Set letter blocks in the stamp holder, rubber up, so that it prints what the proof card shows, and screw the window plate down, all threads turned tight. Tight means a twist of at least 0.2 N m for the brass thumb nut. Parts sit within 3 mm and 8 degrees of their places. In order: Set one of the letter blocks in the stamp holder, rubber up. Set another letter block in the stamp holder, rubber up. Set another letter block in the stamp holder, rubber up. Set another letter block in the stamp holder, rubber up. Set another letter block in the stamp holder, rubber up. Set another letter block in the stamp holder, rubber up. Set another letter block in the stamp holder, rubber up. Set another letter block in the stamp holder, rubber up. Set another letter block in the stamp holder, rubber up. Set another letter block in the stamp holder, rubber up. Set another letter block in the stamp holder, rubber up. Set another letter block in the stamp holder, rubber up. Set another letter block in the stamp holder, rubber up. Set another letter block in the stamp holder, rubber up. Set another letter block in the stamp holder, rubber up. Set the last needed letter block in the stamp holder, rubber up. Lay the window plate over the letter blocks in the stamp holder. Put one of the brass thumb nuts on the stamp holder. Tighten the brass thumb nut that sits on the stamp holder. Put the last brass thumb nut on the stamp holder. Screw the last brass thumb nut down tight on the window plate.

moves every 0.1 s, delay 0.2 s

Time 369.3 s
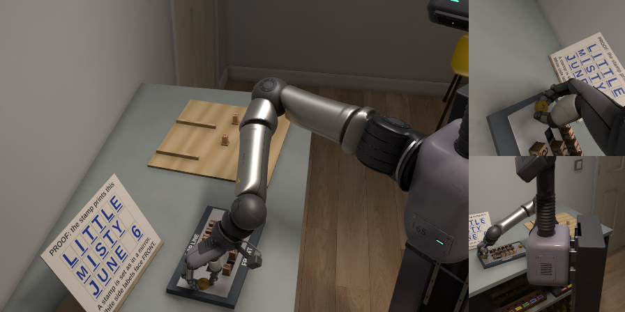C537 R487722440500600499401500487018t511523604i520553605m505553605r491536547e524655515

hold
Rt507520493m500492496
R499499501500501500500t507520494
R499499501500507500500t508520494m500492497
R499499500500515500500t508522493
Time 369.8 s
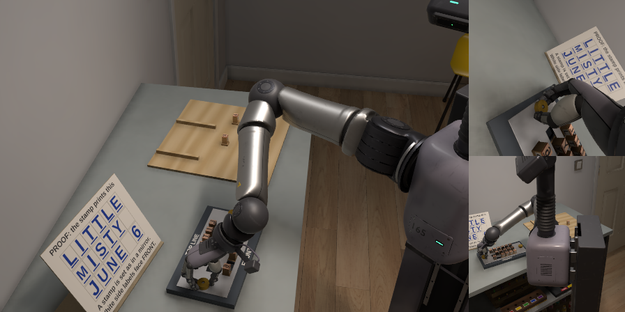C537 R487722440500600500400500494018t511523604i520553605m505554605r491536547e523655514

R499499500500515500500m499492497
R500499500500510500500
hold
hold
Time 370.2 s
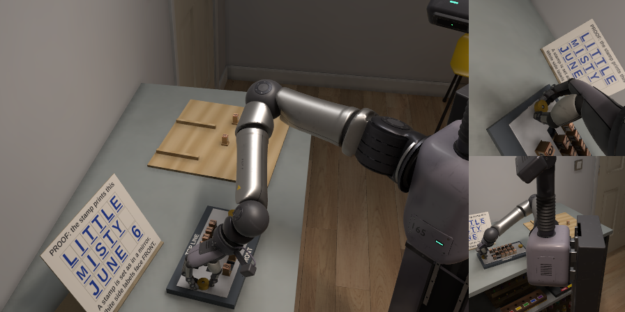C537 R487722440500600500400500507018t511522604i520552605m505554605r491536547e521654510

Rt508521493
hold
R499499501500505500500
R499499501500509500500
R499499501500510500500
